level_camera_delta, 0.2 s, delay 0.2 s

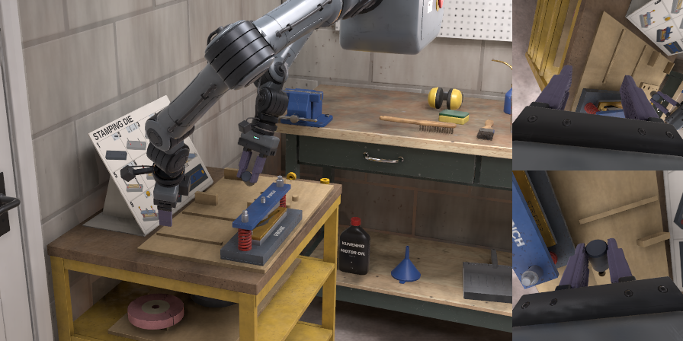R -27 743 2005, -31 93 -17, -86 -20 46, 30. L -201 692 1671, -8 82 57, 14 -56 82, 70. Base. Camera 1710, 0 34 94, 100 1 0

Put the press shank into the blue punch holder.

R513478456473515517471 L500500500 B500500500
